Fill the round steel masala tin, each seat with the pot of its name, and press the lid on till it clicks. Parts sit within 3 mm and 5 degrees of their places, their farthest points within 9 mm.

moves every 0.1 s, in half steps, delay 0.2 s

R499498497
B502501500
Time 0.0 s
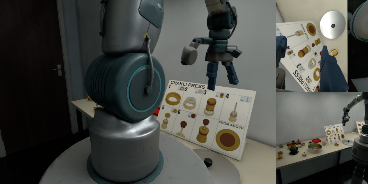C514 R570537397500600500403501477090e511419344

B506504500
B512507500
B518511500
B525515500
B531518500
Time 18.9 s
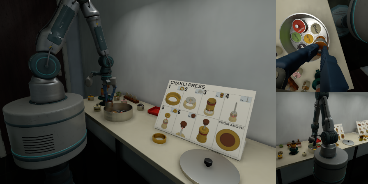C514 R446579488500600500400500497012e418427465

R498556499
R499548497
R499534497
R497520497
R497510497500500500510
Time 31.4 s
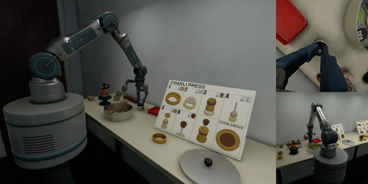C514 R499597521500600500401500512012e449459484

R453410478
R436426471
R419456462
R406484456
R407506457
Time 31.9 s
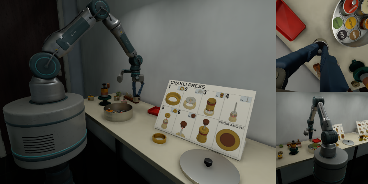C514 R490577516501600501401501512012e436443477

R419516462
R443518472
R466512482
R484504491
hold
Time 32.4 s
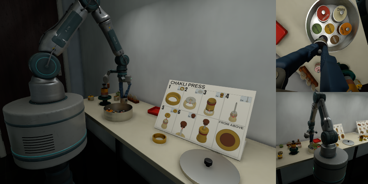C514 R468578507501600500401501511012e427434473

hold
hold
R499518497
R499538497
R501552498
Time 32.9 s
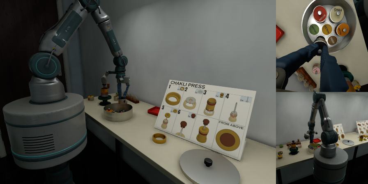C514 R466580506500600500401500512012e426434473

R501554498
R497548497
R497534497
R497518497
R498510499500500500510
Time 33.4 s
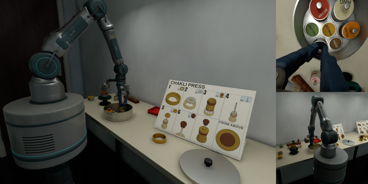C514 R466594506500600500401500512012e434442479

R498504499500500500508
hold
hold
hold
hold
R497482497
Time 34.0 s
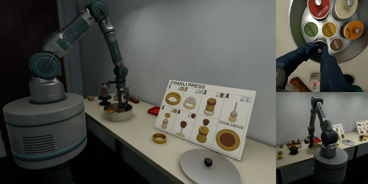C514 R466596506500600500401500512021e436445481

R494466498
R490442504
R486426518500500500509
R481428544
R477444571
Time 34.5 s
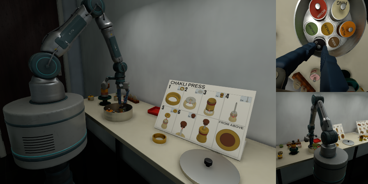C514 R465587507500600500401500512021e432440478

R474466587
R472484592
R471494594
R471498594
R471498594
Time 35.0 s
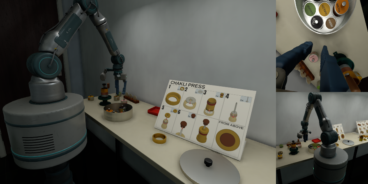C514 R458577528500600499401500512030e421436483

R471500596
R471504596
R471510594
R472516592
R473522591
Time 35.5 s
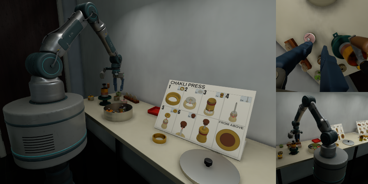C514 R451578555500600499401500512030e417444496

R475528581
R479532567
R485526546
R491516527
R495504511
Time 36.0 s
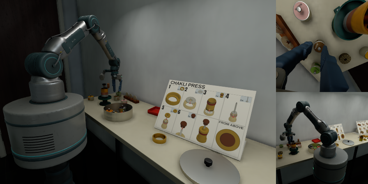C514 R444586577500600499401500512030e415457510

hold
hold
hold
R501516498
R502534496
R503542497
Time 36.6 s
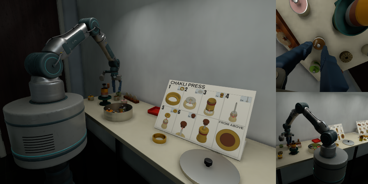C514 R444587580500600500401500511030e414460513

R505534498
R504522495
R503510497
hold
hold
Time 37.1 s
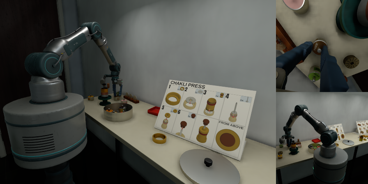C514 R445597579500600500401500512030e417466516

R499498497500500500479
hold
hold
hold
hold
hold
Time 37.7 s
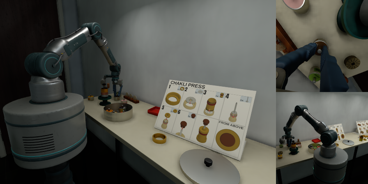C514 R445597579500600500401500512013e417467516

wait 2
R499484497
R498464495
R502436486
R507416473501502498500
R514412456500504500500
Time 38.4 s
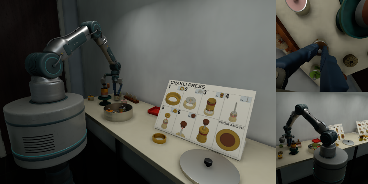C514 R445593579500600500401500512012e416464515

R518422440500504500500
R523446423500506500500
R523468408498508499500
R523484399497508501500
R517490397497508501500
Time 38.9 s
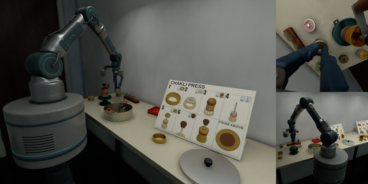C514 R450575564500600501401500516012e415448502

R513494397498508499500
R507496395498508499500
R503500395500508500500
R498502395500508500500
R492504395498508499500
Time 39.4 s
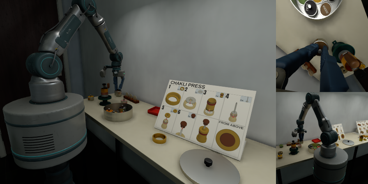C514 R454573536500600501403500523012e417437487

R489508398498508499500
R485514407498508499500
R486520420498506499500
R488518445500504500500
R492512466
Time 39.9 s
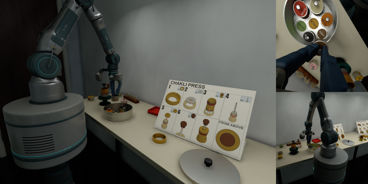C514 R452577510501600501405500530012e418430475

R495504485
R496500494
hold
hold
R499516497
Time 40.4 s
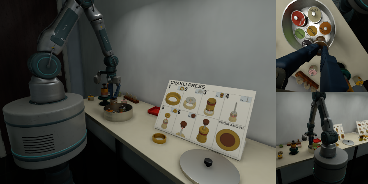C514 R451579503500600501405500531012e419430473

R499538497
R499552497
R499556497
R499546497
R498534499
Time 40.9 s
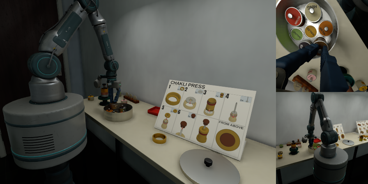C514 R451589503500600500405500531012e424435477

R498520499
R499510497500500500510
R499502497500500500508
hold
hold
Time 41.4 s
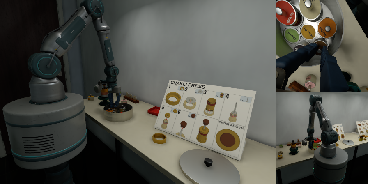C514 R451596503500600500405500531022e430441482

hold
hold
R496482498
R494464500
R484446502500502500500
R471438507500502500509
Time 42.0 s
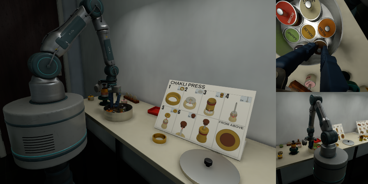C514 R451594504500600500405500531021e429440482

R445450518500502500500
R421470528500502500500
R410482538500504500500
R407488546
R409490551499504502500
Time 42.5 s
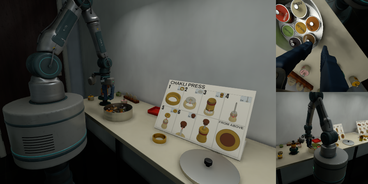C514 R437583509501600500406501533030e415431478

R411492556499504502500
R415494562502504501500
R419494568502504501500
R424496572501504503500
R430498579501504503500
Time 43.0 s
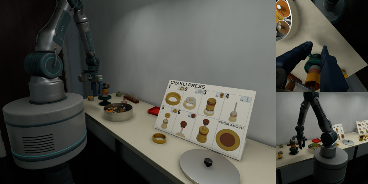C514 R413580524501600500407501537030e400430485

R437502584502504501500
R441504588502504501500
R446504592501504503500
R454504594501504503500
R462506597502504501500
